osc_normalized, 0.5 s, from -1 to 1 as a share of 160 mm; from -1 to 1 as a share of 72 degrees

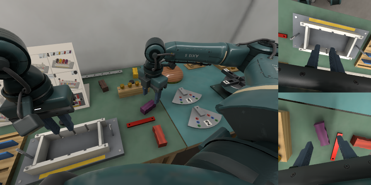R 381 -282 94, -1 0 -100, -99 -14 1, 60. L 348 37 181, 0 0 -100, 27 96 0, 24. Base. Camera 99 -44 469, 61 -38 -69, -53 -85 0

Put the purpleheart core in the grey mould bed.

[0.019, 0.010, -0.127, 0.004, -0.002, 0.021, -0.08, -0.063, 0.828, 0.273, -0.006, -0.004, 0.000, 0.57, 0.000, 0.000, 0.000]
